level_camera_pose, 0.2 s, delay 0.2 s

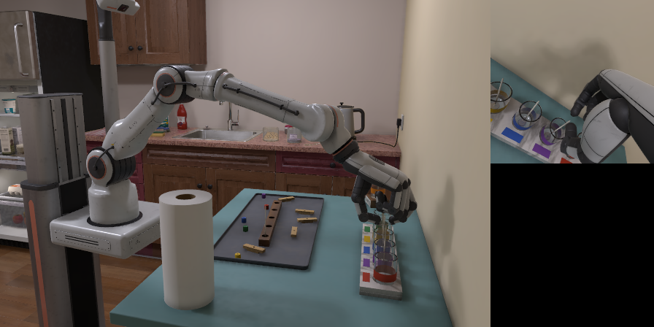R 334 362 923, 9 100 -3, 95 -9 -29, 5, tips 24 47 155, 25 86 156, 9 63 97, -14 58 86, -31 57 77. Base. Camera 486, 0 22 98, 100 0 0
R583590481509600497595491471005t500500500i500500500m500500500r500500500l500500500 B500500500

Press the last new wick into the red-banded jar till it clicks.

R563585493509600497596491474005m500501506r500501505l501499507
